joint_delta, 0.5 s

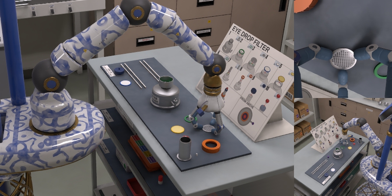R joints -4 47 -7 86 7 47 -115, 594 -6 9, 1 0 -100, -34 94 0, 40, tips 0 -28 133, 25 14 133, -24 14 133. Torso joints 488. Base. Camera 103 -1398 949, 16 86 -49, 98 -17 2

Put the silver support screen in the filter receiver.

R492457502505490537505485t500505498i494497497m506497497 B500500500
